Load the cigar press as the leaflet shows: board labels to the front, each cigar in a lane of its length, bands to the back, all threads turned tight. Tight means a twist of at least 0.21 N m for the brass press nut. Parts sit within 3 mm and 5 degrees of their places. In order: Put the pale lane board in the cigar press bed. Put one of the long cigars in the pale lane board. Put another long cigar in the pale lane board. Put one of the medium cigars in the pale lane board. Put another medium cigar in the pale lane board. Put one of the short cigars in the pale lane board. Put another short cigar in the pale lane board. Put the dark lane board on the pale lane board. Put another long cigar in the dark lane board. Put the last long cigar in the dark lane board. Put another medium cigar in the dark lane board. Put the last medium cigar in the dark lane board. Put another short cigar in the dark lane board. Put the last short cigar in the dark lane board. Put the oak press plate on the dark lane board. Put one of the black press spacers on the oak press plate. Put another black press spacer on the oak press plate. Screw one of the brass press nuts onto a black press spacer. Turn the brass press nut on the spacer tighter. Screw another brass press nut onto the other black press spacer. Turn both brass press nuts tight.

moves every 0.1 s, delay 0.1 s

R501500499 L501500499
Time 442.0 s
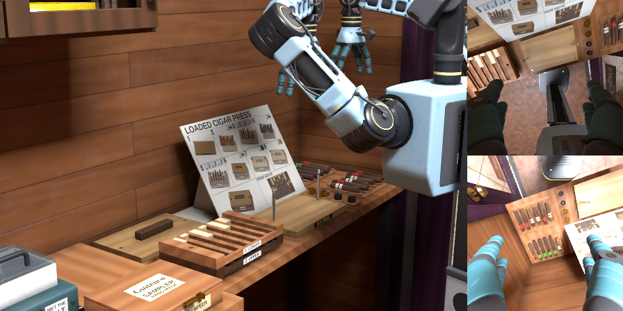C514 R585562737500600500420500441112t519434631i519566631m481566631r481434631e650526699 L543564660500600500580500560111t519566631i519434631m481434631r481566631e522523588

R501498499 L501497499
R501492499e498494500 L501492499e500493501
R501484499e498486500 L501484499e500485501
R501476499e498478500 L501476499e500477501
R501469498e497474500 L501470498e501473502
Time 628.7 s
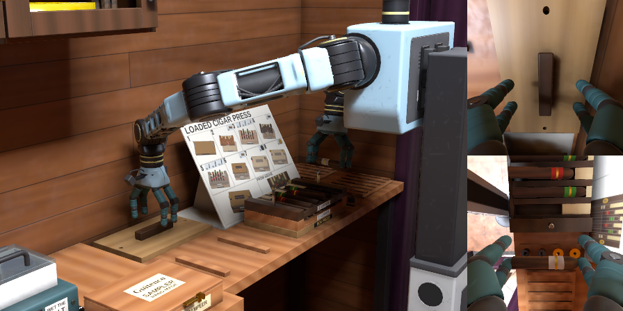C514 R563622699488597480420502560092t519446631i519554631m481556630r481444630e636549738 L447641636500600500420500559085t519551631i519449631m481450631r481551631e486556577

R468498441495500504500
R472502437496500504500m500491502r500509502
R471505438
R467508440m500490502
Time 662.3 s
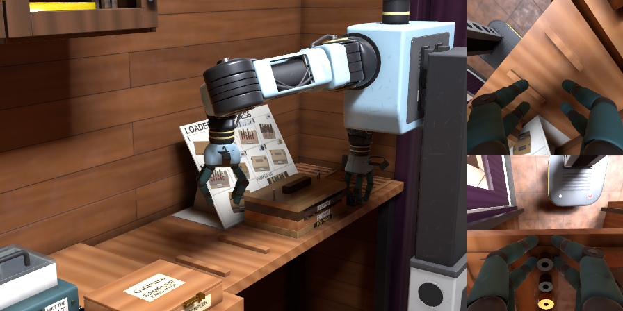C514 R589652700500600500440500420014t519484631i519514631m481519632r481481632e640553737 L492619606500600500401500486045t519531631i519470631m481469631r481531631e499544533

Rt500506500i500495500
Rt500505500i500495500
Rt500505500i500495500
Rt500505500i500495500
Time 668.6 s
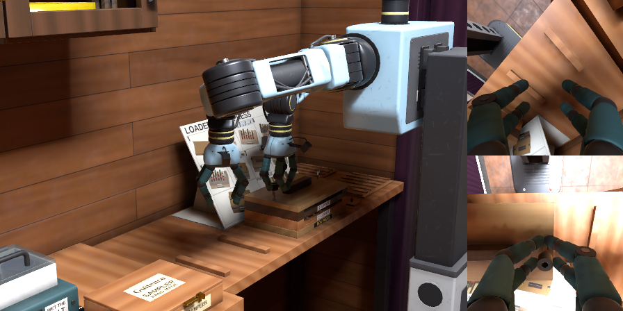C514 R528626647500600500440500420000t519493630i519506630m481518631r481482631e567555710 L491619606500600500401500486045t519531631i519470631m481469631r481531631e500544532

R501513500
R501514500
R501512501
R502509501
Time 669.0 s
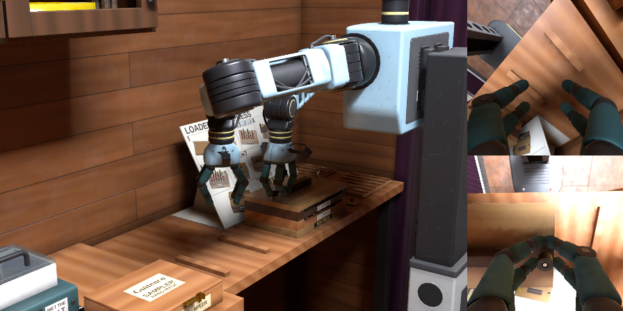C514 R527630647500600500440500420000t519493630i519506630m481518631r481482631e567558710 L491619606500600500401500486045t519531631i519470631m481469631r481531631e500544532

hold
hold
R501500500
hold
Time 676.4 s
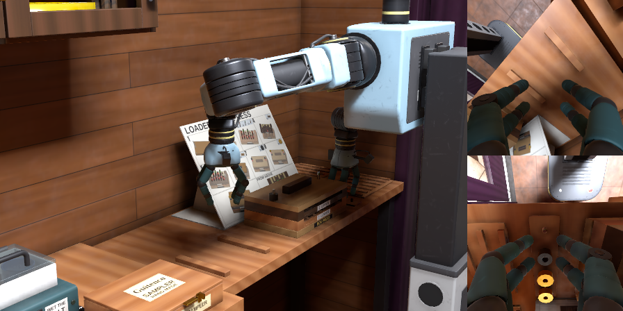C514 R579650707500600500440500420031t519476632i519524631m481524631r481477631e634552738 L491619606500600500401500486045t519531631i519470631m481469631r481531631e499544533

hold
hold
hold
R501500500t500506500i500495500m500494500r500505500
hold
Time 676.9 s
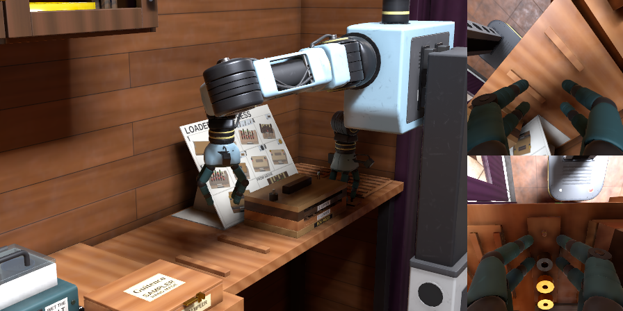C514 R579652707500600500440500420031t519477632i519523631m481523631r481477631e634553738 L492619606500600500401500486045t519531631i519470631m481469631r481531631e500544532

Rt500506500i500495500m500494500r500505500
Rt500506500i500495500m500494500r500505500
Rt500506500i500495500m500499500r500501500
Rt500506500i500495500
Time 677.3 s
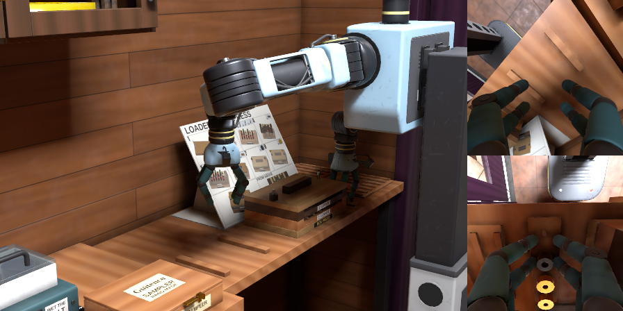C514 R579652707500600500440500420016t519485632i519517631m481518632r481481632e634553738 L491619606500600500401500486045t519531631i519470631m481469631r481531631e499544533

Rt500506499i500495500
Rt500506499i500495500
Rt500506500i500495500
Ri500495500
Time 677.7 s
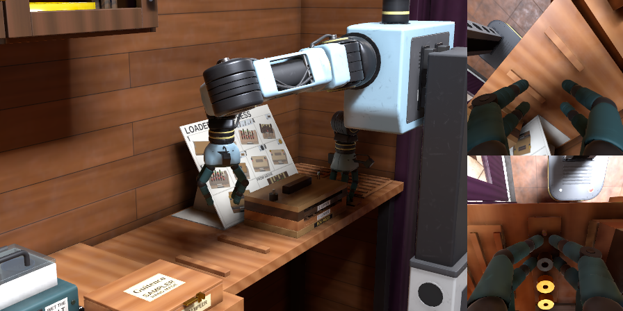C514 R579652707500600500440500420003t519492631i519512631m481519632r481480632e634553738 L492619606500600500401500486045t519531631i519470631m481469631r481531631e499544533

Ri500495500
Rt500500499i500495500
R501499499t500504498i500496498m500493498r500506498
R501493499i500496497r500507498
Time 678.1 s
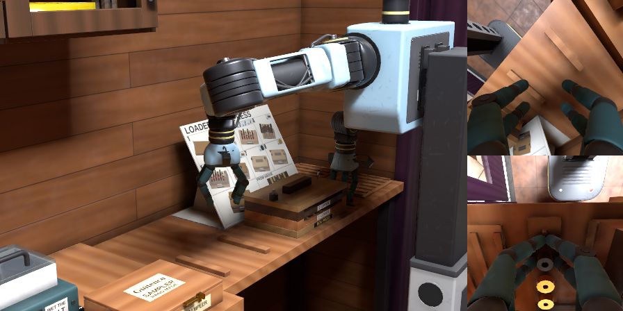C514 R579652707500600500440500420000t519494631i519507632m481518632r481481631e634553738 L492619606500600500401500486045t519531631i519470631m481469631r481531631e499544533

R501486499
R501477500i500496498m500494498
R501469501
R496460506
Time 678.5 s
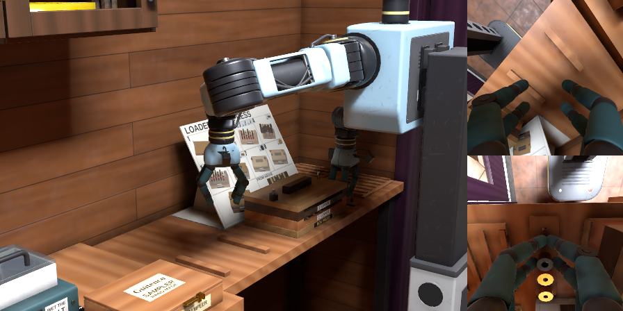C514 R579645707500600500440500420000t519495631i519508631m481518631r481481631e637550738 L492619606500600500401500486045t519531631i519470631m481469631r481531631e500544532

R491454510
R483449514
R477447513
R471452500i500496498e480486506
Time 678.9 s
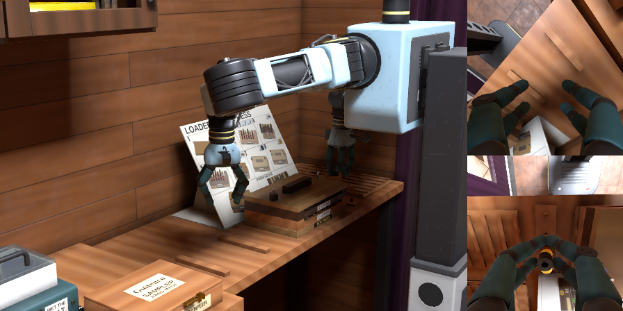C514 R575629711499600500440500420000t519496631i519508631m481518631r481481631e641545737 L492619606500600500401500486045t519531631i519470631m481469631r481531631e499544533

R467460484
R470475467
R476487458t500502499
R485495458500499500500
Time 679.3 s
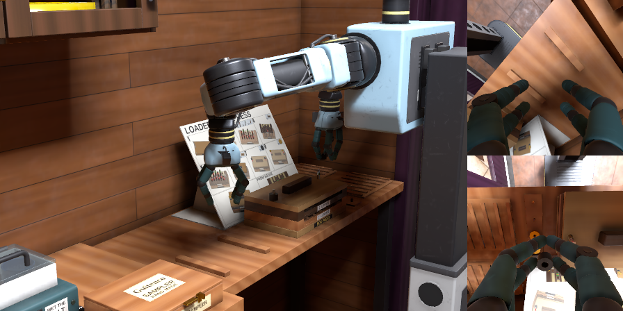C514 R565619703500600500440500420000t519496631i519508631m481518631r481481631e628543740 L491619606500600500401500486045t519531631i519470631m481469631r481531631e499544533

R491498465
R496499478
R499500489
hold
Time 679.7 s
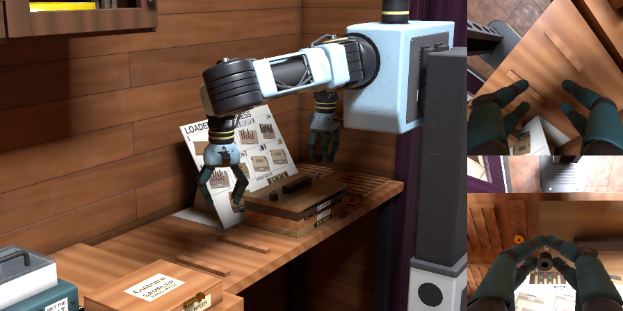C514 R562619694500600500441500419000t519495631i519508631m481518631r481481631e620544740 L491619606500600500401500486045t519531631i519470631m481469631r481531631e500544532

hold
hold
Ri500497498
R502501500
R502507500
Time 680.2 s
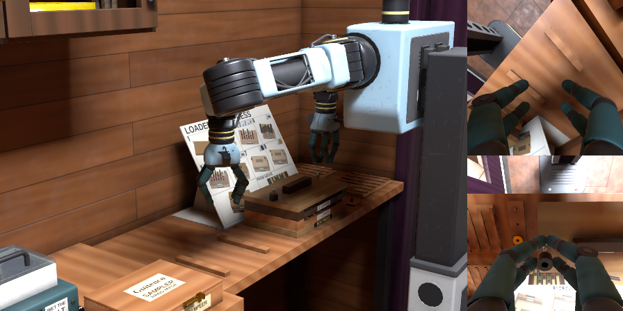C514 R562619694500600500441500419000t519496631i519509630m481518631r481481631e620544740 L491619606500600500401500486045t519531631i519470631m481469631r481531631e500544532

R502513499
R502515499i500496499
R501514499
R502511499
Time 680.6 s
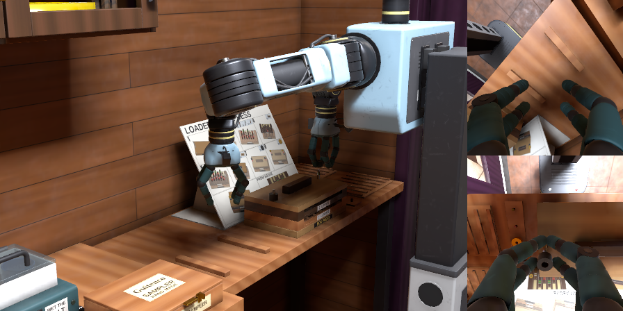C514 R563623694500600500441500419000t519496631i519509630m481518631r481481631e619546740 L491619606500600500401500486045t519531631i519470631m481469631r481531631e500544532

R501510500
R501510500
R501512500
R501513500
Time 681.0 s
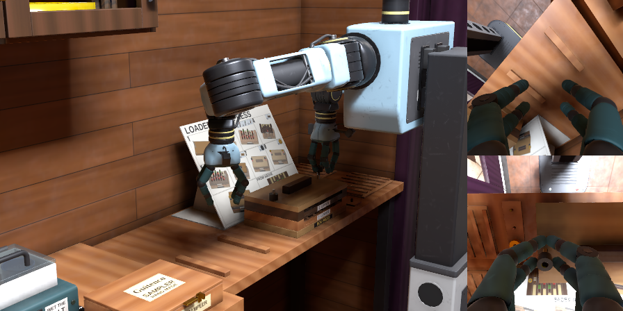C514 R563627694500600500441500419000t519496631i519509631m481518631r481481631e619548740 L492619606500600500401500486045t519531631i519470631m481469631r481531631e500544532

R501513500
R502511500e495502499
R501509499
R501505499
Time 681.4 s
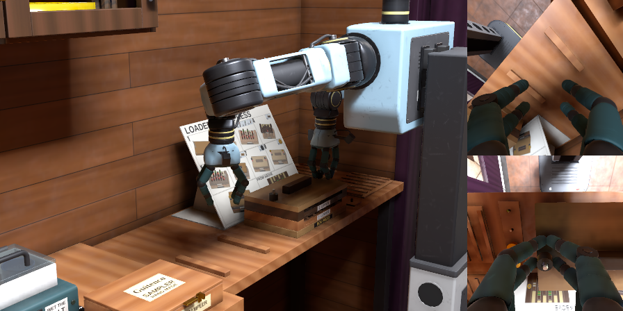C514 R563631694500600500441500419000t519496631i519509631m481518631r481481631e618549740 L491619606500600500401500486045t519531631i519470631m481469631r481531631e500544532

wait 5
R502500500
hold
hold
hold
Rt500500499i500498499m500495498r500505498
Rt500492500i500505500m500498499r500502499
